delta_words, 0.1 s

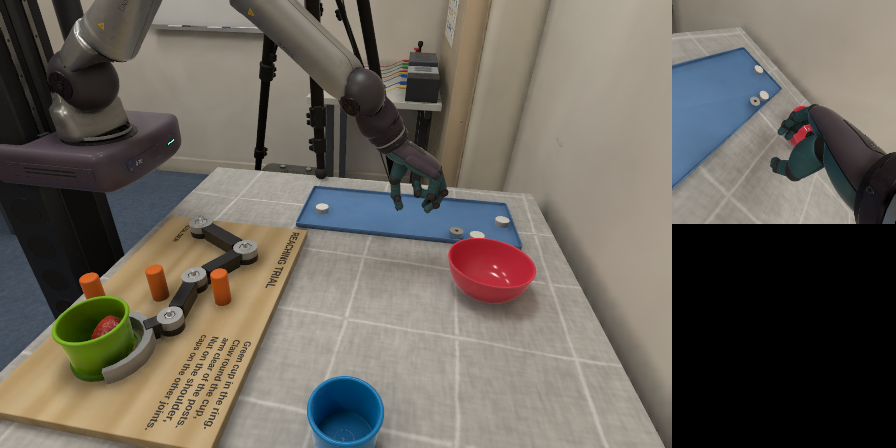R 153 368 683, -1 100 -1, 100 1 4, 37, tips 15 21 124, 23 73 126, 6 73 125, -10 40 66, -22 39 59. Base. Camera 498, 1 52 85, 100 -1 0

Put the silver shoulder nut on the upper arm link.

R right 63 down 1 away 34 ccw 4 open 1t500500500i500500500m500500500r500500500l501500499
